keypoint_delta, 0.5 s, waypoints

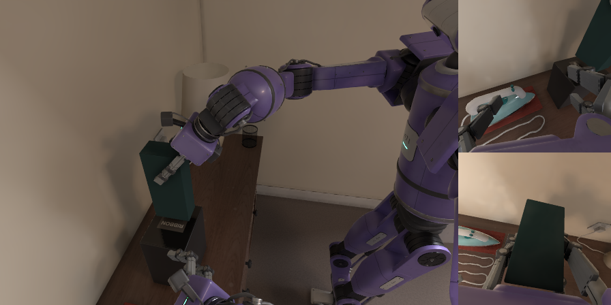R -157 430 498, -63 77 13, 20 -1 98, 54. L -143 552 251, -69 54 48, 45 -20 87, 128. Camera 832, 0 61 80, 100 1 0

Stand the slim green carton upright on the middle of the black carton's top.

R493519480499499503497499494 L500500500503498505498500497
